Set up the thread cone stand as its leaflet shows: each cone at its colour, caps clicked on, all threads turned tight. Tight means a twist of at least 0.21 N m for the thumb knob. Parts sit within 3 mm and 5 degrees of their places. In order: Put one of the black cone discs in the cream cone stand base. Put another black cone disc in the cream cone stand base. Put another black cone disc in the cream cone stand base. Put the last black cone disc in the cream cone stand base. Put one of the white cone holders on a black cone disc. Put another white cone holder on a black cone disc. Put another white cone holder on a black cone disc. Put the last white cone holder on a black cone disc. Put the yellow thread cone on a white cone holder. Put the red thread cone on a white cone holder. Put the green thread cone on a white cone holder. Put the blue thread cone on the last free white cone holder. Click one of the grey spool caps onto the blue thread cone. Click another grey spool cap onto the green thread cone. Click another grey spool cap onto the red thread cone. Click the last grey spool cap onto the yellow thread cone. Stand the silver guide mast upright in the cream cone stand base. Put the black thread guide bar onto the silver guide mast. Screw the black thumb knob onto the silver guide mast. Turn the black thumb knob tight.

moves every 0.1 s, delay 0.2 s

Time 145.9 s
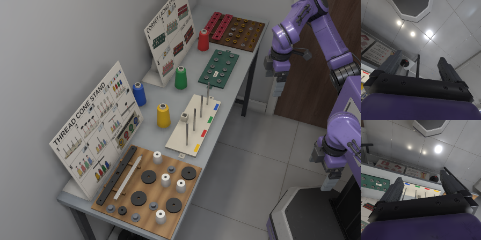C548 R585721489500600500509500400094e629684559 L608733402500600500509500400094e650689330

hold
B501500495
B505500483
B509500466
R499501502 B514499450
L498500502 B517499438
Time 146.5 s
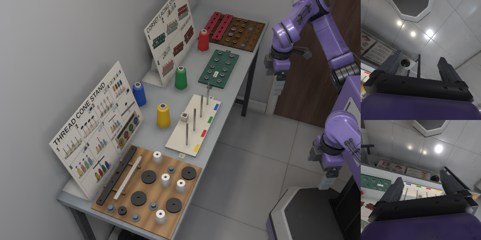C548 R586721492500600500506500400094e631684560 L606733404500600500506500400094e647689331

B519499432
B519499430
B518499433
B516499440
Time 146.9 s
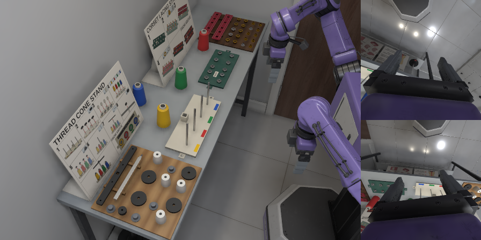C548 R587721507500600500490500400094e643684567 L593733417500600500490500400094e621689339

B513499453
B509500468
B504500486
R500499498 L501500498
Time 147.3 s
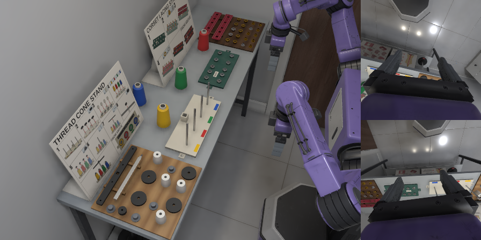C548 R592721525500600500472500404094e657684572 L581733435500600500472500404094e595689351

hold
hold
L500500500
hold
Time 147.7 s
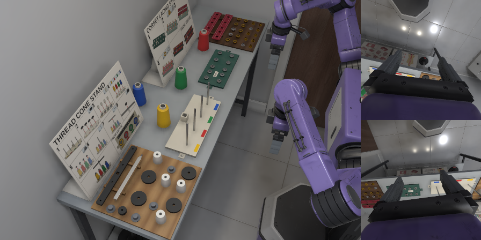C548 R592721525500600500471500404094e659684573 L580733436500600500471500404094e592689354

hold
hold
L494503500500497499500
L487506500499494497496
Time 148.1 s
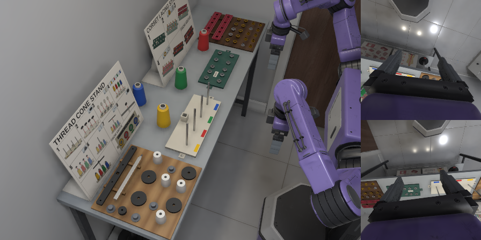C548 R592721525500600500471500404094e659684573 L581733436500600500471500404094e592689353

L476510499499489495500
L468513499498486493493
L461516499498483491500
L457518499499481490497
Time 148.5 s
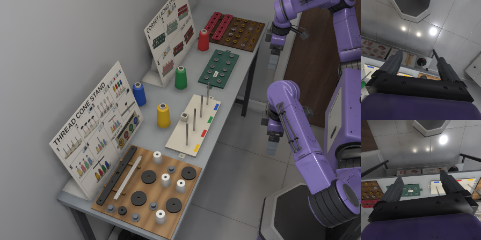C548 R592721525500600500471500404094e659684573 L576735436504600499478500402087e591689354

L454518499499479490500
L453519499500479490497
L453519500501478490500
L452519500501478490497
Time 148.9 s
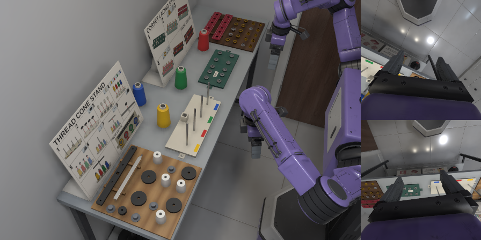C548 R592721525500600500471500404094e659684573 L562741435515599500499500400081e586691357

L452519501502479490500
L452519501503479490497
L452519501503479490500
L452518501504478490496
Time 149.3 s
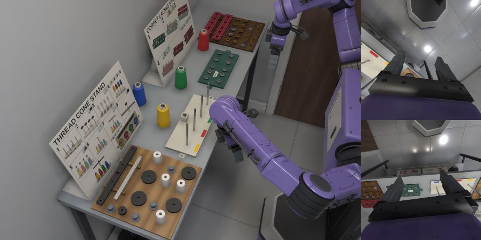C548 R592721525500600500471500404094e659684573 L549746435525597505520500402078e580694362

L452518501504478491500
L452518502505478491497
L451518502506479492500
L452518503507479492500
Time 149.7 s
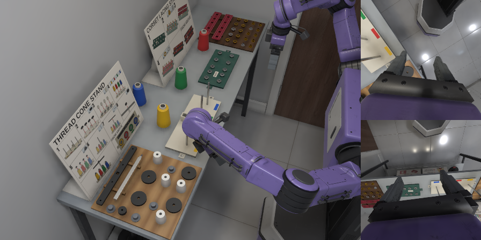C548 R592721525500600500471500404094e659684573 L531753436535592517546499411068e574699368

L457519503507480493500
L465520503506482493497
L476520502505485495500
L487519502504489497500
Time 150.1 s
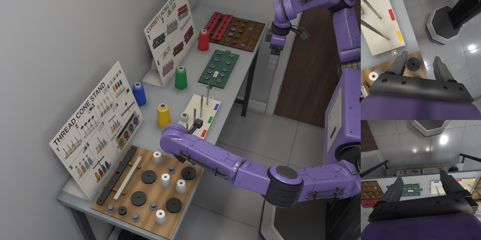C548 R592721525500600500471500404094e659684573 L516759437538587532565499424065e568706376

L494513501
L498507501
hold
hold
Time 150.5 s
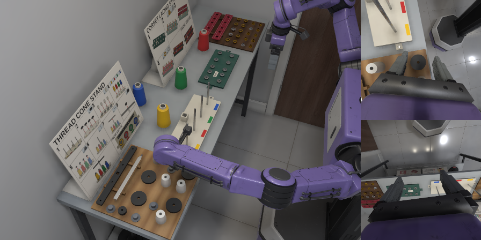C548 R592721525500600500471500404094e659684573 L512764437537584539573499432065e566711378

hold
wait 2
L500509500
L500518501
L501528501
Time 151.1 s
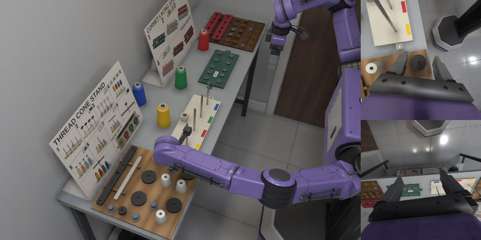C548 R592721525500600500471500404094e659684573 L512765437537584540573500432065e566712378

L500533500
L500530500
L500525500
L500515500
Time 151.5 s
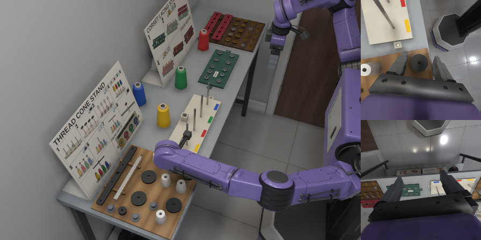C548 R592721525500600500471500404094e659684573 L512772437537584540573500432065e565715378

hold
hold
hold
L501500500500500500496
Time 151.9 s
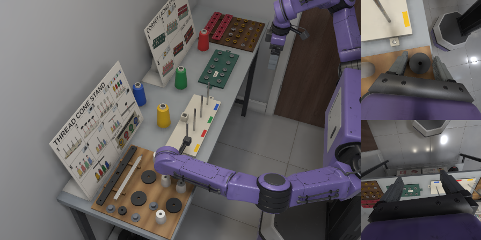C548 R592721525500600500471500404094e659684573 L512778437537584540573500432065e565717378

hold
L500500500500500500496
hold
L500500500500500500496
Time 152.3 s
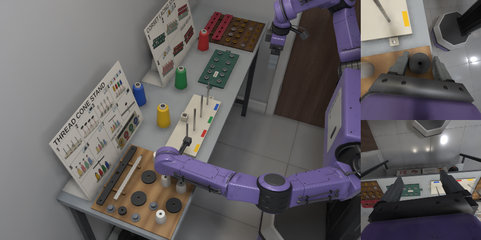C548 R592721525500600500471500404094e659684573 L512779437537584540573500432061e565718378

hold
L500500500500500500496
hold
L500500500500500500496
